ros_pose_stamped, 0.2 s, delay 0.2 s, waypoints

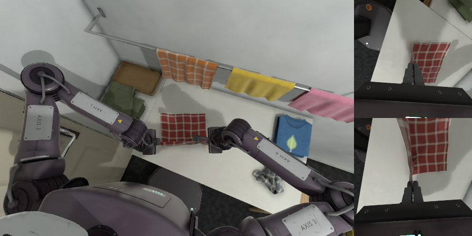R 378 -175 201, 10 18 -98, 96 24 15, 2. L 312 80 202, 17 -6 -98, 96 25 15, 2. Base. Camera 218 -125 988, 29 16 -94, 24 -97 -9
right_pose: {position: {x: 0.3780, y: -0.1749, z: 0.2005}, orientation: {x: -0.607, y: -0.788, z: -0.102, w: 0.013}}
right_gripper: {position: 0.0020}
left_pose: {position: {x: 0.3118, y: 0.0801, z: 0.2016}, orientation: {x: 0.613, y: 0.785, z: 0.028, w: 0.087}}
left_gripper: {position: 0.0023}
base: {forward: 0.0000, left: 0.0000, turn_left: 0.000}

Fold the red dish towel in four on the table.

right_pose: {position: {x: 0.3885, y: -0.1717, z: 0.1969}, orientation: {x: -0.606, y: -0.788, z: -0.107, w: 0.008}}
right_gripper: {position: 0.0009}
left_pose: {position: {x: 0.3232, y: 0.0832, z: 0.1983}, orientation: {x: 0.613, y: 0.784, z: 0.032, w: 0.088}}
left_gripper: {position: 0.0037}
base: {forward: 0.0000, left: 0.0000, turn_left: -0.001}
